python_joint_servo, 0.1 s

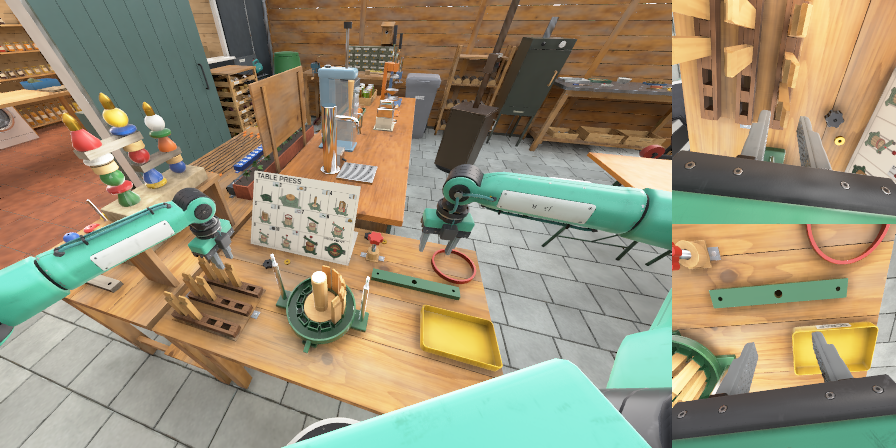R joints 101 74 -107 118 -90 83 -112, 482 -391 222, 0 0 -100, -41 -91 0, 60. L joints 74 39 -80 91 78 -89 111, 634 206 159, 0 -1 -100, 87 -50 1, 30. Torso joints 677. Base. Camera 137 -21 695, 72 -17 -67, -23 -97 0
right.servo_j([1.766, 1.289, -1.868, 2.060, -1.577, 1.449, -1.960])
right.gripper.move(0.060)
left.servo_j([1.300, 0.678, -1.402, 1.593, 1.361, -1.561, 1.944])
left.gripper.move(0.030)
torso.move(0.677)
base.move(0.000, 0.000, 0.000)

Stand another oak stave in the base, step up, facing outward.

right.servo_j([1.767, 1.289, -1.867, 2.060, -1.576, 1.450, -1.960])
left.servo_j([1.283, 0.673, -1.439, 1.590, 1.346, -1.516, 1.952])
